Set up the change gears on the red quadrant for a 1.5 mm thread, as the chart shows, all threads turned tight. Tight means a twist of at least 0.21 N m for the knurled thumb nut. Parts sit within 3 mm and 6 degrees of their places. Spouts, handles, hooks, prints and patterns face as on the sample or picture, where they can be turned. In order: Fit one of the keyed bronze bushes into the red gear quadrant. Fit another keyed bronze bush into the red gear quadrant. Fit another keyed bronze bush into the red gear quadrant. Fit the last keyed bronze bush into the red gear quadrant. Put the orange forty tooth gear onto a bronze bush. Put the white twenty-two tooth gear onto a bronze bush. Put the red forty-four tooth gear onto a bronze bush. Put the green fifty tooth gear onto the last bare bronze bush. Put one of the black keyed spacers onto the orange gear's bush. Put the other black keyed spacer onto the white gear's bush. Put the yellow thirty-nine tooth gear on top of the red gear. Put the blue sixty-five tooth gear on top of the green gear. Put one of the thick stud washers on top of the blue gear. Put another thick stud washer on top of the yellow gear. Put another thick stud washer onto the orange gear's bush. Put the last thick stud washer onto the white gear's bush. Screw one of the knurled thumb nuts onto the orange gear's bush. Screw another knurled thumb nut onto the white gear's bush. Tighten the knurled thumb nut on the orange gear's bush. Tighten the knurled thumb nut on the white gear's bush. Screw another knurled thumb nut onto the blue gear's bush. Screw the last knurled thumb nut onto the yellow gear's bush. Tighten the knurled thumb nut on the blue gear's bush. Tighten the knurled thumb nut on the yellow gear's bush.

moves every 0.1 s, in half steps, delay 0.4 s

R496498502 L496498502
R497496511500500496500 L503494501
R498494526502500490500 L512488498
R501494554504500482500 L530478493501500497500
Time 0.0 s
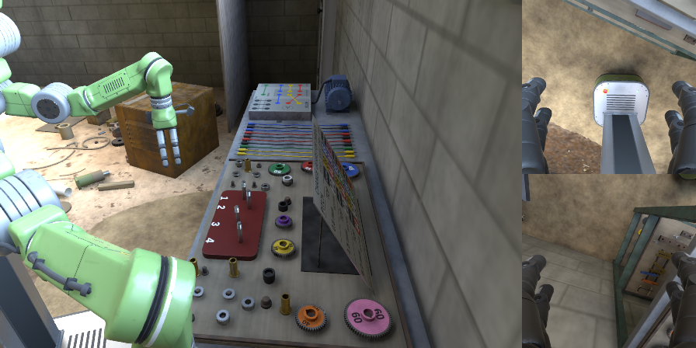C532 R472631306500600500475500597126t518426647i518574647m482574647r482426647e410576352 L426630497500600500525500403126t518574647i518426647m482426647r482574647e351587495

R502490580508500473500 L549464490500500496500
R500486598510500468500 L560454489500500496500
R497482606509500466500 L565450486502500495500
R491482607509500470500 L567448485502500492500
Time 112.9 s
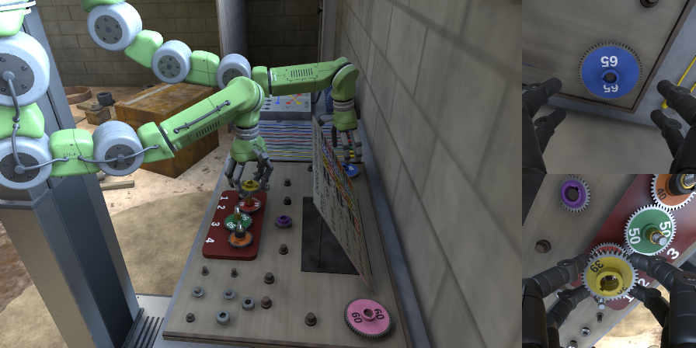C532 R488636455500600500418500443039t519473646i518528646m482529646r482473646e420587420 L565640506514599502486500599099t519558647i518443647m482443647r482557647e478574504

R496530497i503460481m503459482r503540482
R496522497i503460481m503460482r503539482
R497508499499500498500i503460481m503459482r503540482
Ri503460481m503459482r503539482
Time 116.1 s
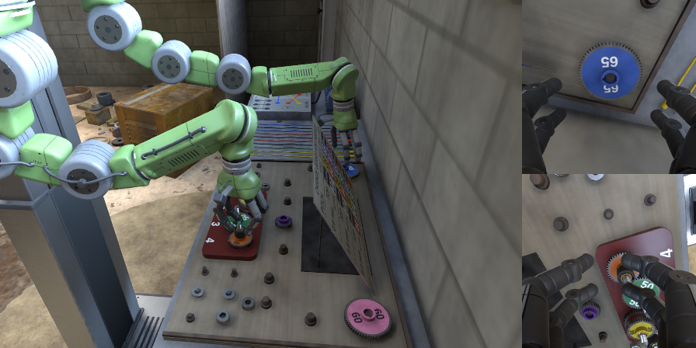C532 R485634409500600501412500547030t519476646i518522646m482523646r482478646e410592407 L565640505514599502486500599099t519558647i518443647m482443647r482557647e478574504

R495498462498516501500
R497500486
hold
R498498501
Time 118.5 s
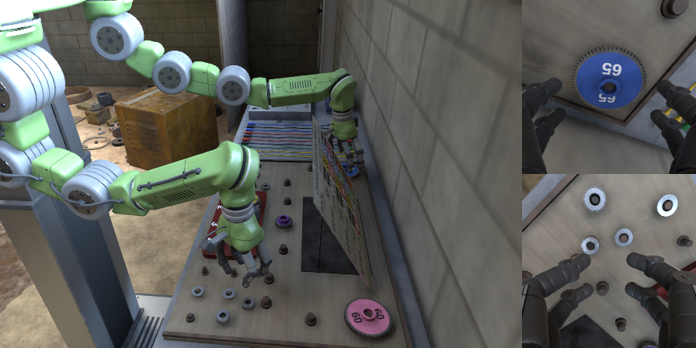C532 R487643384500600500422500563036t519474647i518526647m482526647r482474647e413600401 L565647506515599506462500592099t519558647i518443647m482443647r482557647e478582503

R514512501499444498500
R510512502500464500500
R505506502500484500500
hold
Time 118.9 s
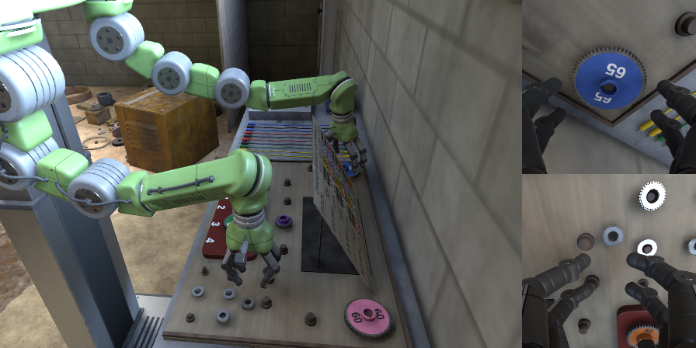C532 R492647385500600500400500509036t519474647i518526647m482526647r482474647e417599400 L565648506516598510445500584099t519558647i518443647m482443647r482557647e477584502

R497498499
hold
hold
hold
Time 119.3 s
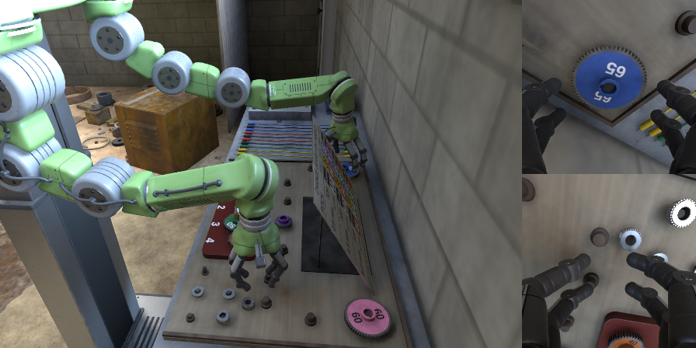C532 R494650385500600500401500486036t519474647i518526647m482526647r482474647e419599400 L565648506516598510446500584099t519558647i518443647m482443647r482557647e477583502

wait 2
L496506502
L496518502
L496530500
L496534500
L496534500
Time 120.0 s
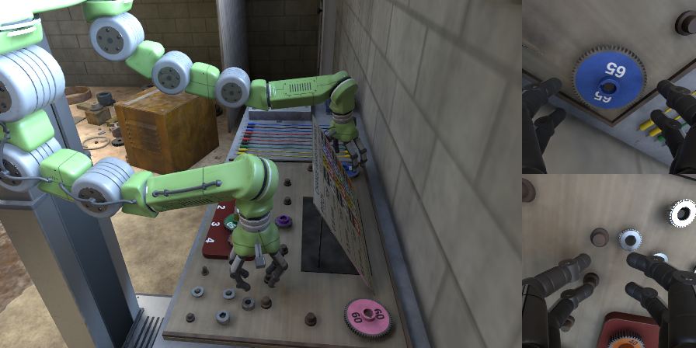C532 R494650385500600500401500487036t519474647i518526647m482526647r482474647e419599400 L565648506516598510446500584099t519558647i518443647m482443647r482557647e477583502

L496524500
L496510500
hold
L496498500
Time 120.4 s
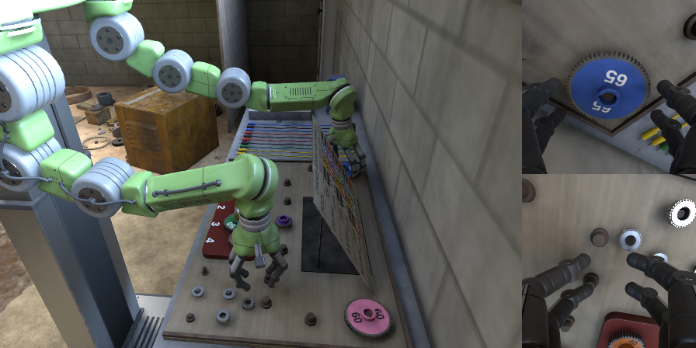C532 R494649385500600500401500487036t519474647i518526647m482526647r482474647e419599400 L565654506515598510446500584099t519558647i518443647m482443647r482557647e478583502

Lt499497500i500502500m500503500r500498500
Lt499494500i500505500m500505500r500496500
Lm500505500
Lt500497500i500505500m500505500r500496500
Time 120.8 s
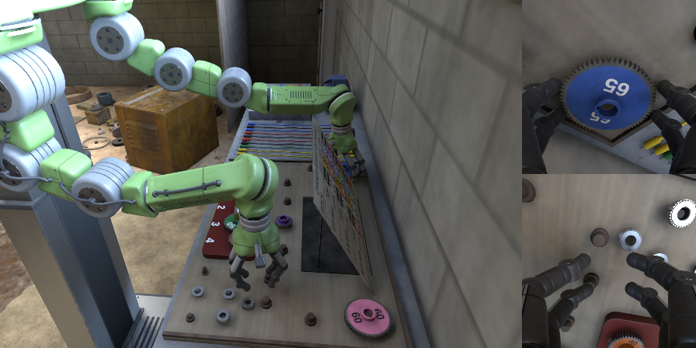C532 R494649385500600500401500487036t519474647i518526647m482526647r482474647e419599400 L565657506515598510446500584099t519558647i518442647m482443647r482557647e478583502

Lt500499500i500505500m500505500r500496500
Lt500499500i500505500m500501500r500496500
Lt501500500i500505500r500501500
Lt500490500i500517500m500517500r500484500
Lt500478499i500534497m500536496r500466496
Lt500467495i500547490m500548489r500451489
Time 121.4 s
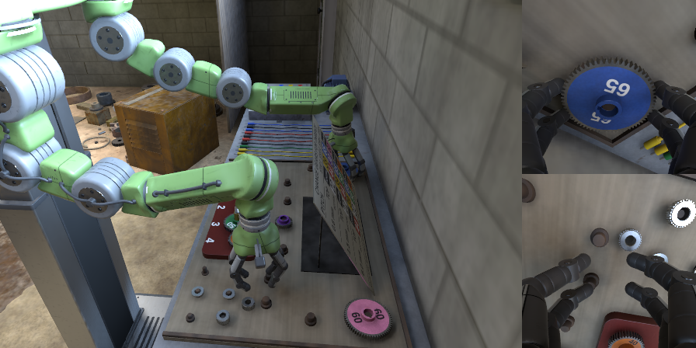C532 R494650385500600500401500487036t519474647i518526647m482526647r482474647e419599400 L565657506516598510446500584089t518552647i518448646m482448646r482552647e478583502

hold
Lt500469496i500546490r500453490
hold
hold
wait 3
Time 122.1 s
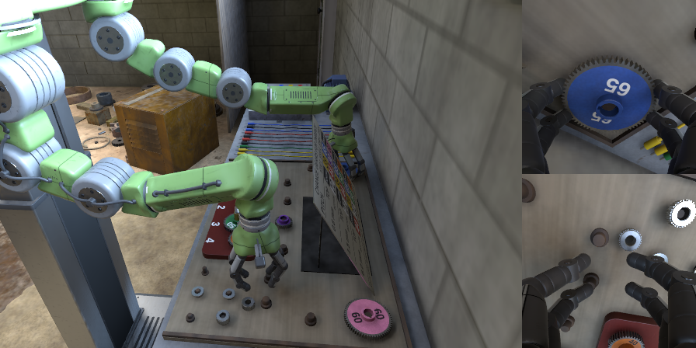C532 R494650385500600500401500487036t519474647i518526647m482526647r482474647e419599400 L565657506516598510446500584083t519550646i518450647m482451647r482550647e478583502

hold
L496496500
L496488500
L496478500
L496460500500500500500
L496448500
L496452500
L496464500
L497476499
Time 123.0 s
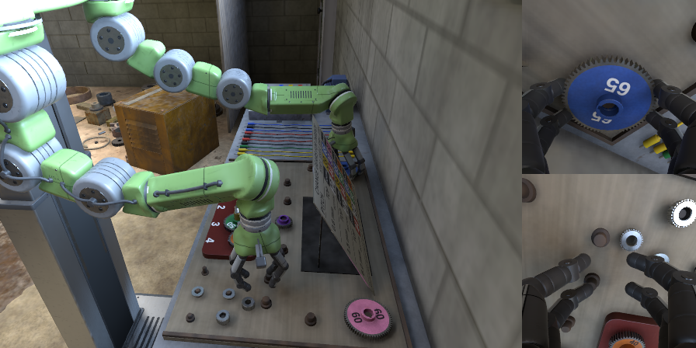C532 R494650385500600500401500487036t519474647i518526647m482526647r482474647e419599400 L565656506515598510446500584083t520550647i518450647m482451647r482550647e478584502

hold
hold
Lt499469496i501546490m501546490r501453490
L493494499i501546490m501546490r501453490
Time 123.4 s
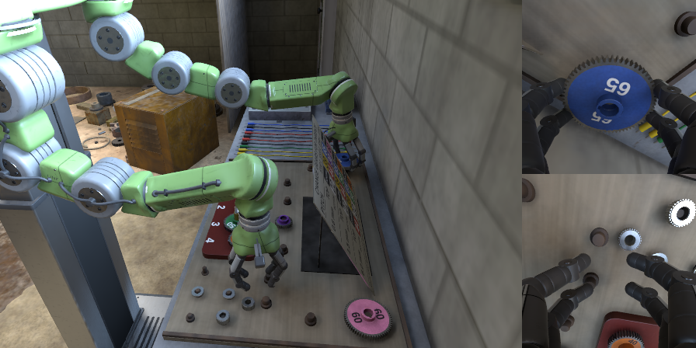C532 R494649385500600500401500487036t519474647i518526647m482526647r482474647e419599400 L565647506515598510446500584083t520550647i518450647m482451647r482550647e477583502

L479492502500506500500i501546490m501546490r501453490
L460490505500518500500i501546490m501546489r501453490
L432486509500538500500i502546490m502546489r502453490
L408482510500558500500i502546490m502546489r502453490
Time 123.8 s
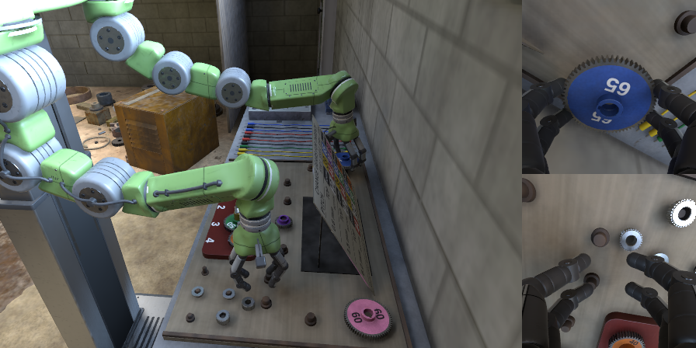C532 R494650385500600500401500487036t519474647i518526647m482526647r482474647e419599400 L565647506515598510446500584083t520550647i518450647m482451647r482550647e477583502

L393482507500576500500i502546490m502546490r502453490
L389482500500586500500i502546490m502546490r502453490
L390486493501590502500t498469496i502546490m502546489r502453490
L392488485501590502500i502546490m502546489r502453490
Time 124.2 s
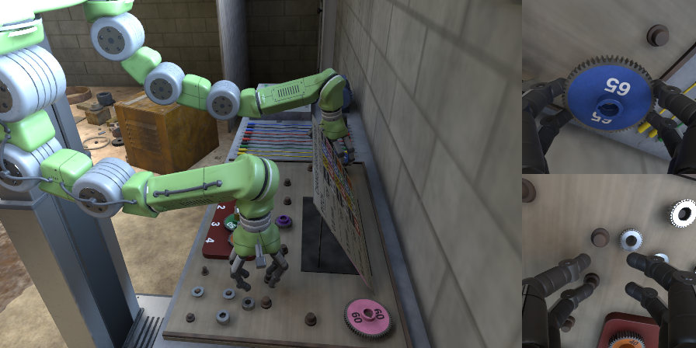C532 R494650385500600500401500487036t519474647i518526647m482526647r482474647e419599400 L555646507517598507463500593083t519550647i518450647m482451647r482550647e469593503

L398492475501582502500i502546490m502546489r502453490
L407496466501570502500i502546490m502546490r502453490
L429498468499550503500i502546490m502546489r502453490
L453498475499528503500i502546490m502546489r502453490
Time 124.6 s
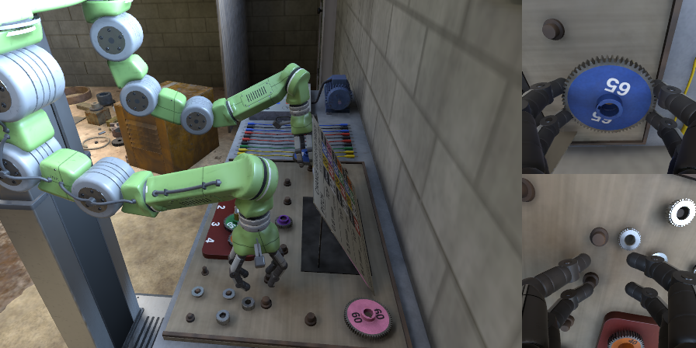C532 R494649385500600500401500487036t519474647i518526647m482526647r482474647e419599400 L532643507518598496525500597083t519550647i518450647m482451647r482550647e449605506

L477498487501512502500i502546490m502546489r502453490
L493498495i502546490m502546489r502453490
Li502546490m502546489r502453490
L497496499498500501500i502546490m502546489r502453490
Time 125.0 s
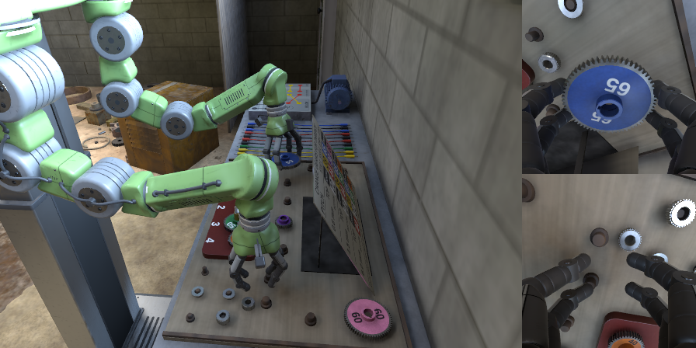C532 R494649385500600500401500487036t519474647i518526647m482526647r482474647e419599400 L514643500515598488564499577083t519550647i518450647m482451647r482550647e434608505

Li502546490m502546489r502453490
Li502546490m502546489r502453490 B499500500
Li502546490m502546489r502453490 B490500500
Li502546490m502546489r502453490 B476500500
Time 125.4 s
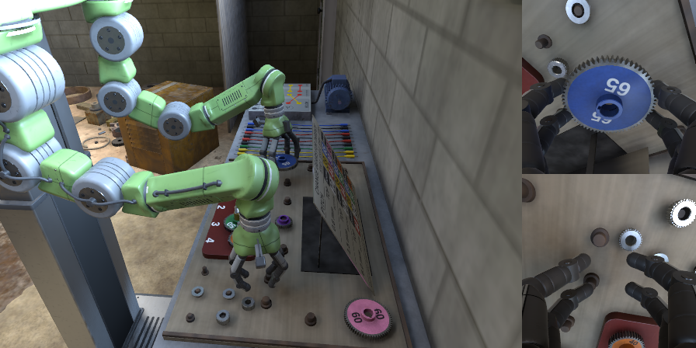C532 R494650385500600500401500487036t519474647i518526647m482526647r482474647e419599400 L513643499514598488567500575083t519550647i518450647m482451647r482550647e432608505

Li502546490m502546489r502453490 B463501500
Li502546490m502546489r502453490 B461501500
Li502546490m502546489r502453490 B468501500
Li502546490m502546489r502453490 B484500500
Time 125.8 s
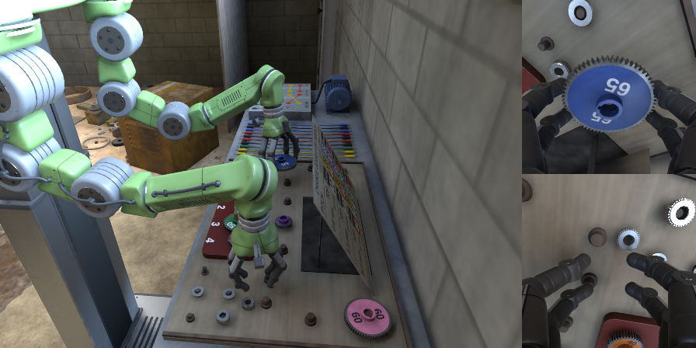C532 R492650385499600500401499487036t519474647i518526647m482526647r482474647e418599400 L511644499513598488567501574083t519550647i518450647m482451647r482550647e430608505

Li502546490m502546489r502453490
Li502546490m502546489r502453490
Li502546490m502546489r502453490
Li503546490m502546489r503453490
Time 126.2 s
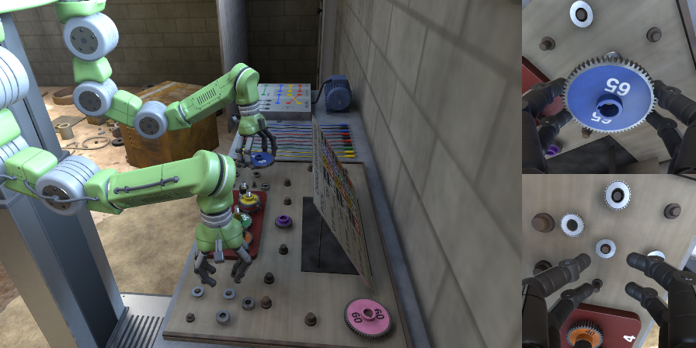C532 R474648388501600500401501487036t519474647i518526647m482526647r482474647e402599403 L493642502515598488567500575083t519550647i518450647m482451647r482550647e415608507

Li503546490m503546489r503453490
Li503546490m503546489r503453490
Li503546490m503546489r503453490
Li503546490m503546489r503453490
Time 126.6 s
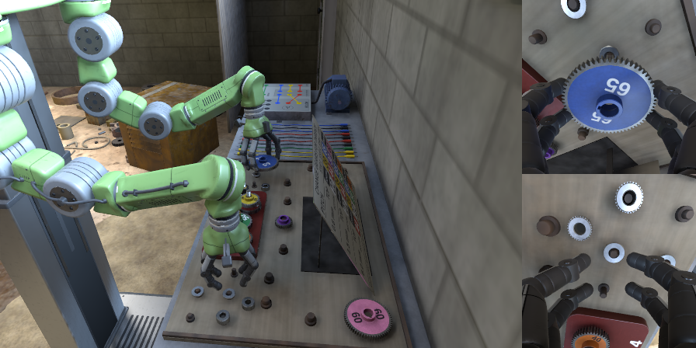C532 R479651387499600500401499487036t519474647i518526647m482526647r482474647e403599402 L498644501512598488567501574083t519550647i518450647m482451647r482550647e415608507

Li503546490m503546489r503453490
L502498499i503546490m503546489r503453490
Li503546490m503546489r503453490
Li503546490m503546489r503453490
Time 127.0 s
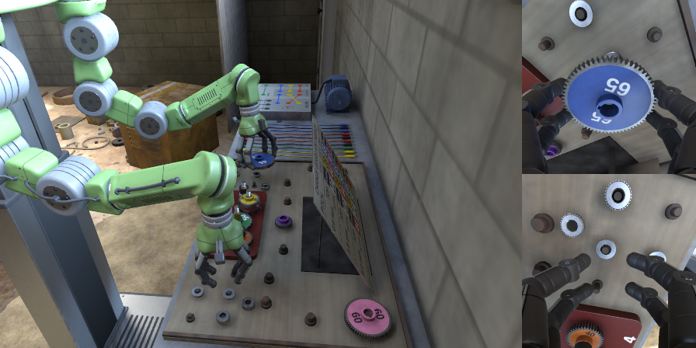C532 R476649387500600500401500487036t519474647i518526647m482526647r482474647e402599402 L495643501514598488567500575083t519550647i518450647m482451647r482550647e415608507

Li503546490m503546489r503453490
Li503546490m503546489r503453490
Li503546490m503546489r503453490
Li503546490m503546489r503453490
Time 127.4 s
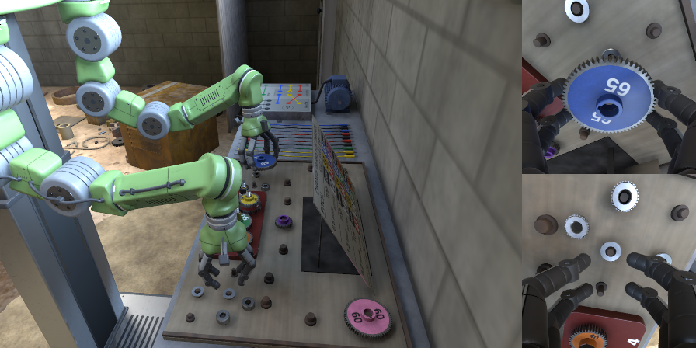C532 R477650387500600500401500487036t519474647i518526647m482526647r482474647e402599402 L496643501513598488567500574083t519550647i518450647m482451647r482550647e415608507

Li503546490m503546489r503453490
Li503546490m503546489r503453490
Li503546490m503546489r503453490
R496498500 Li503546490m503546489r503453490
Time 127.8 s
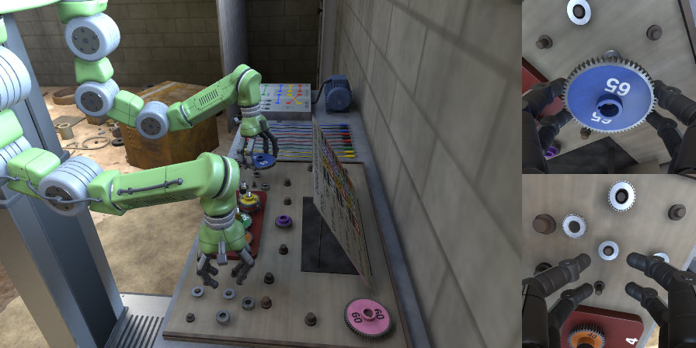C532 R477650387500600500401500487036t519474647i518526647m482526647r482474647e402599402 L496643501513598488567500575083t519550647i518450647m482451647r482550647e415608507

Li503546490m503546489r503453490
Li503546490m503546489r503453490
Li503546490m503546489r503453490
Li503546490m503546489r503453490
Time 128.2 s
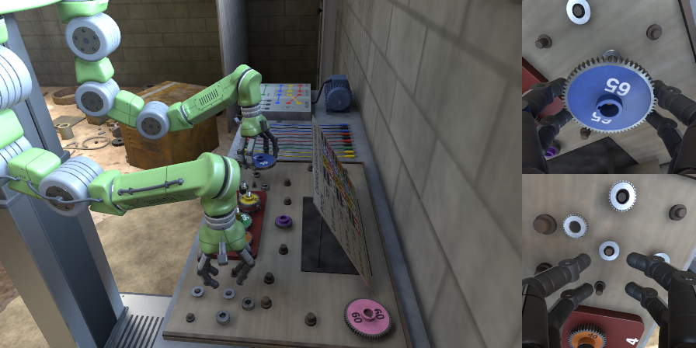C532 R477649387500600500401500487036t519474647i518526647m482526647r482474647e402599402 L496643501513598488567500574083t519550647i518450647m482451647r482550647e415608507

R496498500 Li503546490m503546489r503453490
Li503546490m503546489r503453490
Li503546490m503546489r503453490
Li503546490m503546489r503453490
Li503546490m503546489r503453490
R496506502 L497490499500502500500i503546490m503546489r503453490
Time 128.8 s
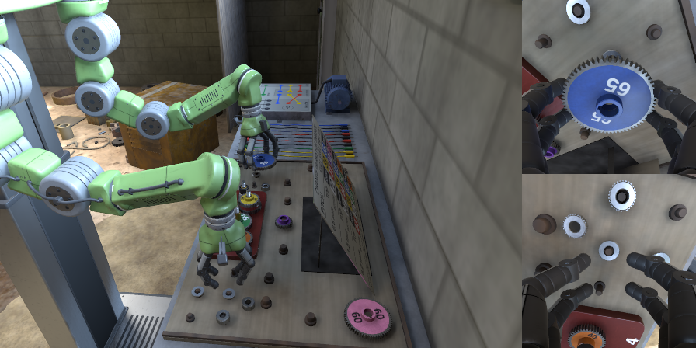C532 R477650387500600500401500487036t519474647i518526647m482526647r482474647e402599402 L496643501513598488567500574083t519550647i518450647m482451647r482550647e415608507

R496520502 L497476495500506500500i503546490m503546489r503453490
R496534500 L493464479500516500500i503546490m503546489r503453490
R497538499 L485460447499530498500i503546490m503546489r503453490
R497532499t500505500i500496500m500495500r500504500 L477468417500544500500i503546490m503546489r503453490
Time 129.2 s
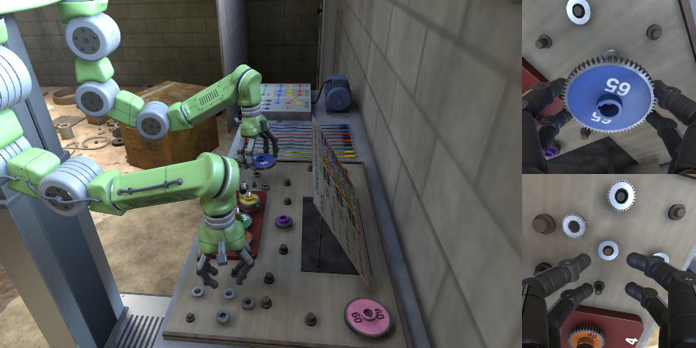C532 R477650387500600500401500487036t519474647i518526647m482526647r482474647e402599402 L496643501513598488567500574083t519550647i518450647m482451647r482550647e415608507

R497516499i500495500r500505500 L473478401500558500500i503546490m503546489r503453490
Rt500505500m500495500r500505500 L472486395500566500500i503546490m503546489r503453490
Rt500505500i500495500m500495500r500505500 L472490392500572500500i503546490m503546489r503453490
Rt500501500i500495500m500494500r500505500 L472490392500574500500i503546490m503546489r503453490
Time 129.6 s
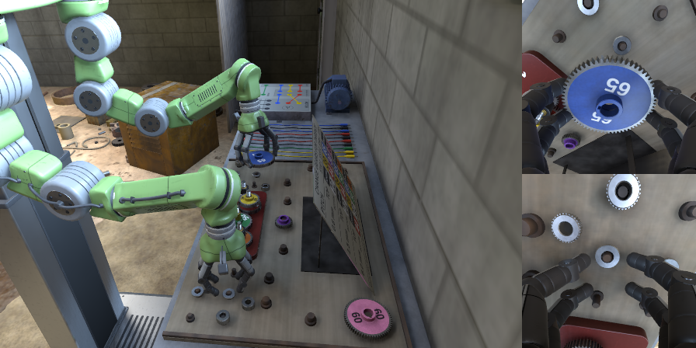C532 R477657387500600500401499487036t519474647i518526647m482526647r482474647e401602403 L494637494512598485578500563083t519550647i518450647m482451647r482550647e415605506

Ri500495500m500494500r500505500 L472490392497572499500i503546490m503546489r503453490
Ri500500499m500494500r500505500 L472492395497568499500i503546490m503546489r503453490
Rm500494500r500505500 L473492399497560499500i503546490m503546489r503453490
Ri500501500m500494500r500505500 L476496408500550500500i503546490m503546489r504453490
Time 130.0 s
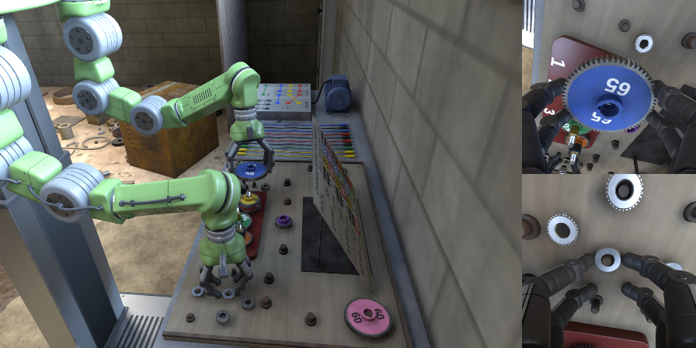C532 R476658387500600500401500487026t519479647i518521647m482521647r482479647e401603403 L488635471503598483599500517083t519550647i518450647m482451647r482550647e416601500

Rm500494499r500505500 L479504423500538500500i504546490m503546489r504453490
Ri500501500m500493499r500505500 L484512445497524499500i504546490m504546489r504453490
Rm500493499r500505500 L493524474497510499500i504546490m504546489r504453490
Rr500505500 L497530495i504546490m504546489r504453490
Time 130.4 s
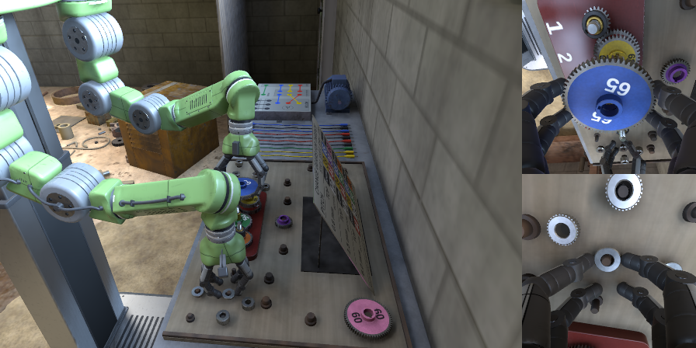C532 R476658387500600500401500487026t519478647i518521646m482516647r482485647e401603403 L483634448494598483595500469083t519550647i518450647m482451647r482550647e419597491

Rm500495500r500505500 L497534504i504546490m504546489r504453490
Rt500503499i500497499m500498499r500503498 L497532504i504546490m504546489r504453490
Rt500510497i500488497m500490495r500511495 L499530503500500500500i504546490m504546489r504453490
Rt500515495i500480493m500482490r500519490 L499520503i504546490m504546489r504453490
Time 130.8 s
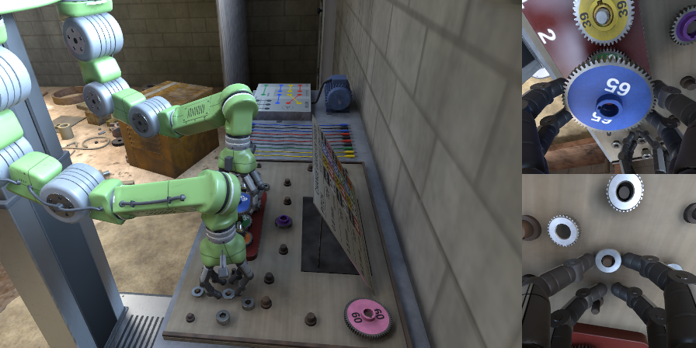C532 R477658387500600500401500487027t519478647i518522646m482509646r482490647e401603403 L480639438492598484589500455083t519550647i518450647m482451647r482550647e421597486

Rt500518493i500478491m500479488r500522488 L498512501i504546490m504546489r504453490
R498494501 Li504546490m504546489r504453490
R498484501 Li504546490m504546489r504453490
R498476501m500480489 Li504546490m504546489r504453490
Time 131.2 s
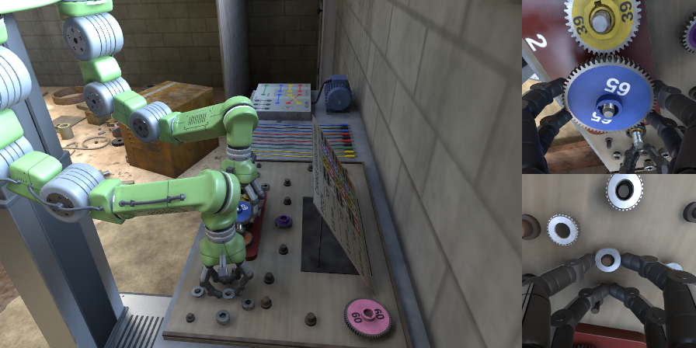C532 R476658387500600500401500487023t519480647i518519646m482506646r482494646e401603403 L480646439491598484589500455083t519550647i518450647m482451647r482550647e420601486

R498472501 Li504546490m504546489r504453490
R496476502 Li504546490m504546489r504453490
Li504546490m504546489r504453490
R498496501 Li504546490m504546489r504453490
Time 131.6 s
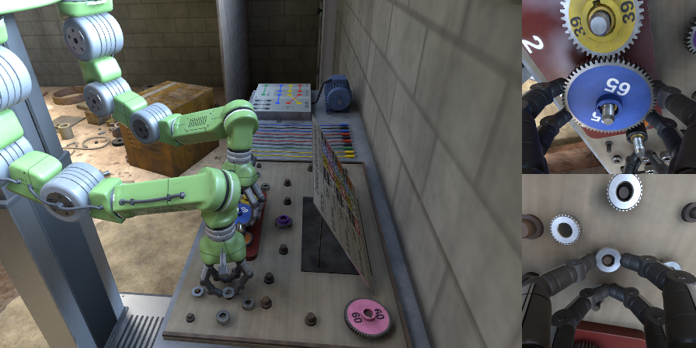C532 R477656387500600500401500487022t519481646i518519646m482505645r482495645e401602403 L480647438492598484589500455083t519550647i518450647m482451647r482550647e420602486

Li504546490m504546489r504453490
Li504546490m504546489r504453490
L498496501i504546490m504546489r504453490
L498500501i504546490m504546489r504453490
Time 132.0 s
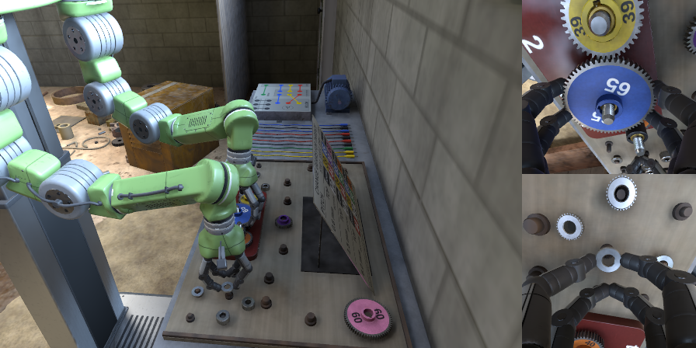C532 R476653387500600500401500487022t519481646i518519646m482505645r482495645e401601403 L480647438492598484589500455083t519550647i518450647m482451647r482550647e420602486

L498508501t499481499i503529497m503529497r503471497
Lt500497500i500505500m500505500r500495500
L498502501t500501500i500499500m500499500r500501500
Lt500501500i500499500m500499500r500501500
R494494506 Lt500502500i500499500m500499500r500501500
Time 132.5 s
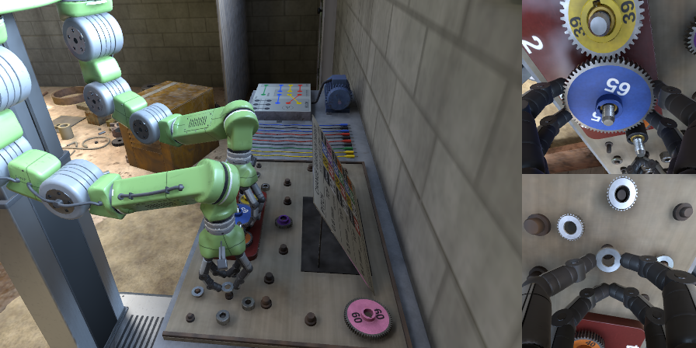C532 R477653387500600500401500487022t519481646i518519646m482505645r482495645e401600403 L480648438492598484589500455084t519550647i518450647m482451647r482550647e420602486

R483488516 Lt500502500i500498500m500499500r500502500
R471478531500504500500 L496492502t500507500i500494500m500494500r500507500
R460464553500510500500 L497474504t500505500i500494500m500494500
R458454574500514500500 L497454504t500493500i500506500m500505500r500494500
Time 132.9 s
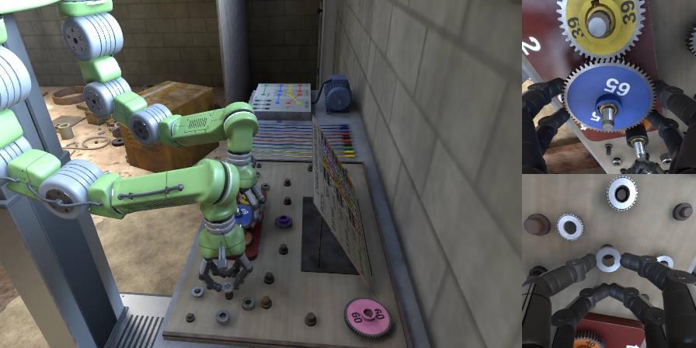C532 R476653387500600500401500487022t519481646i518519646m482505645r482495645e401600403 L480649438492598484589500455088t519552647i518447646m482448647r482552647e420603486

R468454589501516502500 L497434504t500484500i500512500m500512500r500489500
R486458598501518502500 L500432513502496499500i500512500r500489500
R506466601501520502500 L507448539502492499500i500512500m500512500r500489500
R523470599501520502500 L513472568504488498500t500499500i500512500m500512500r500488500
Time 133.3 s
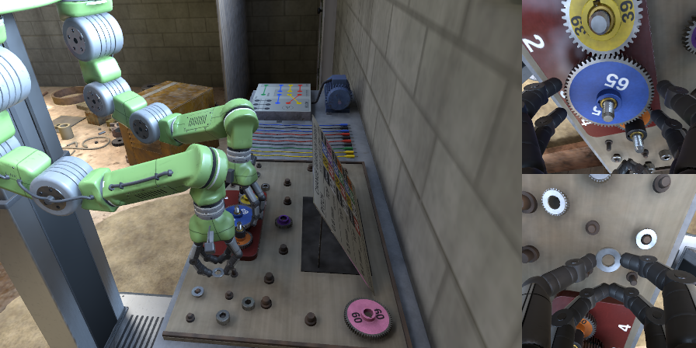C532 R470647396501600500400501491022t519481646i518519646m482505645r482495645e396600405 L480645438492598484589500455099t519557647i518442647m482443647r482558647e420602486

R535476599503518501500 L517492593506482499500t500499500i500512500m500512500r500488500
R540478597502518499500 L519504608508478498500t500496500i500512500m500512500r500488500
R538484589500516500500 L518510611510474497500t500491500i500511500m500510500r500488500
R533488575502512499500 L518512611510474497500t500488500i500505500m500505500r500495500
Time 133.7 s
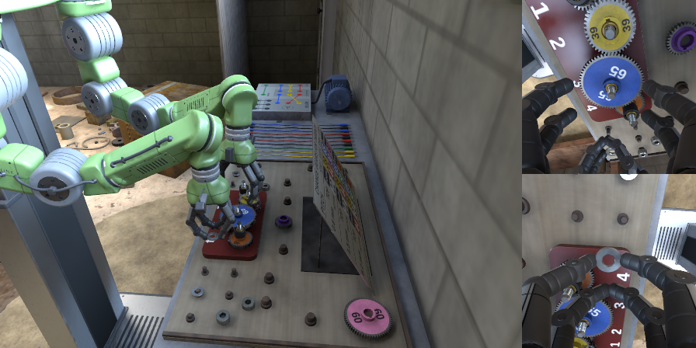C532 R469639416500600499400500505022t519481646i518519646m482505645r482495645e394597409 L481633444493599484591500459069t519542647i518457647m482458647r482544647e420595487

R526496558502508499500 L519512608511474499500t500488500i500504500m500504500r500495500
R517504541 L518512606511472499500t500494499i500510498m500511498r500489498
R509512520502502499500 L519514608511474499500t500499500i500501500m500501500r500498500
R501516506 L518524602511476499500t500499500i500499500m500499500
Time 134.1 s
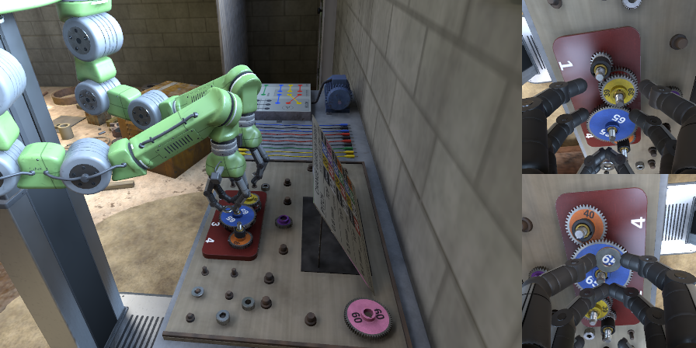C532 R477635436499600499402499517022t519481646i518519646m482505645r482495645e405595416 L486634467497599489597500475049t519536647i518471647m482471647r482530647e417596495

R497514499 L515540585509480500500i500497501
R497516499 L510550561507484501500
R499518498 L504550529506490499500e498520505
R499520498 L500538509504494498500
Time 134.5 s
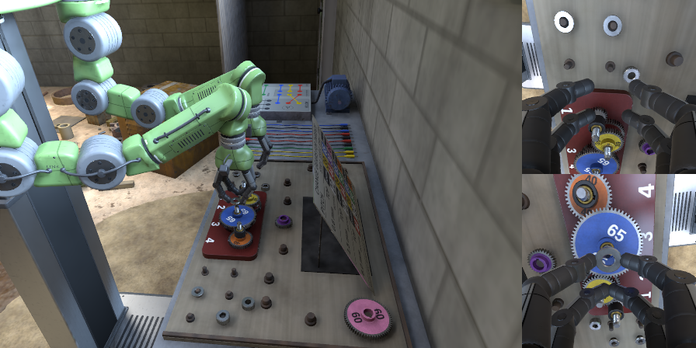C532 R481637443499600500402499521022t519481646i518519646m482505645r482495645e411595420 L490638490500600495600500494036t519528646i518476646m482476646r482524646e417597502

R496524497 L497518499
R497520499 L498502496
R497510499
hold
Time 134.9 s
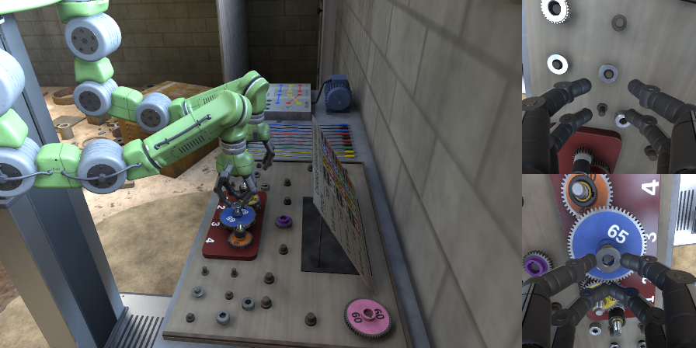C532 R481640443499600500402499520022t519481646i518519646m482505645r482495645e410598420 L492647501499600499600501504037t519527647i518474647m482474646r482526647e417601505

hold
R497500499t500510497i500487496m500487494r500513494 L497516499
R497502499t500502499i500498499m500498499r500502499 L497532499
R497502499t500499500i500501500m500501500r500499500 L497538499
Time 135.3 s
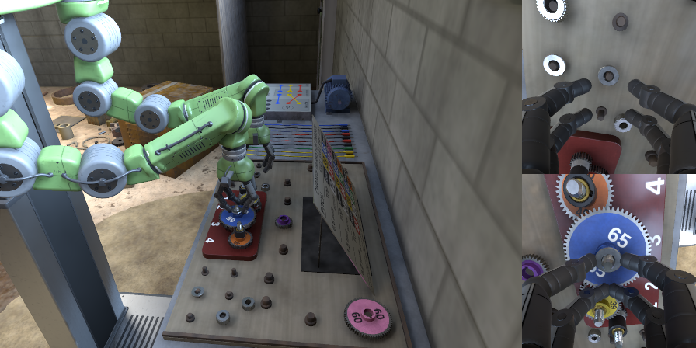C532 R481644443500600500402500520022t519481646i518519646m482505645r482495645e410600420 L492649501500600500600500506037t519527647i518474647m482473646r482526647e417602505

Rt500499500i500501500m500501500r500499500 L497536499t500497500i500503500m500502500r500497500
Rt500498500i500502500m500502500r500498500 L497522499t500495500i500505500m500505500r500494500
Rt500498500i500502500m500502500r500498500 Lt500495500i500505500
Rt500493500i500508500m500511500r500490500 Lt500495500i500505500m500505500r500494500
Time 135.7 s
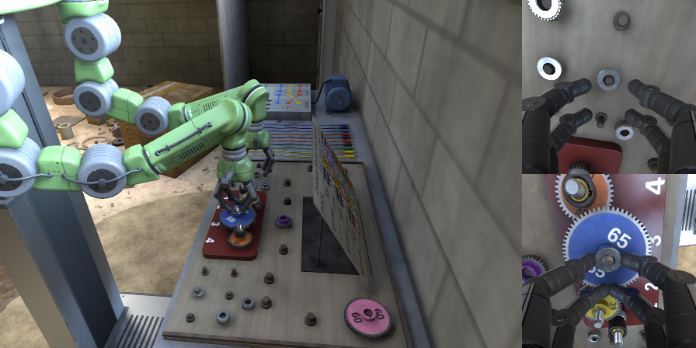C532 R481645443500600500402499520024t519480647i518520646m482506646r482494646e410601420 L492654501500600500600500505037t519527647i518474647m482473646r482526647e416604505

Rt500493500m500517501r500483501 Lt500495500i500505500m500505500r500494500
Rt500496500i500505501 Lt500495500i500505500r500494500
Rt500501500i500500501m500510501 Lt500501500i500501500m500505500r500494500
Ri500498500 Lm500505500r500494499
